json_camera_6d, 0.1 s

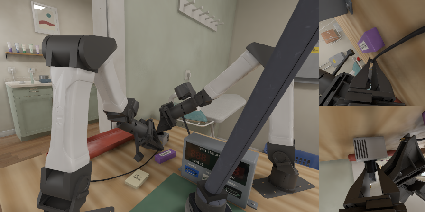R -1 110 700, -87 42 26, -17 25 -95, 23. L 4 173 627, 76 46 46, -65 58 49, 9. Camera 342, 4 -97 -25
{"right": {"position": [-0.001, 0.110, 0.700], "rotation": [0.470, 0.870, 0.148, -0.167, 0.252, -0.953], "gripper": 0.023}, "left": {"position": [0.004, 0.173, 0.627], "rotation": [0.041, 0.671, -0.740, -0.653, 0.579, 0.488], "gripper": 0.009}}

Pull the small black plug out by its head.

{"right": {"position": [-0.001, 0.110, 0.699], "rotation": [0.469, 0.871, 0.149, -0.167, 0.252, -0.953], "gripper": 0.013}, "left": {"position": [0.003, 0.165, 0.623], "rotation": [0.032, 0.684, -0.729, -0.656, 0.565, 0.501], "gripper": 0.005}}
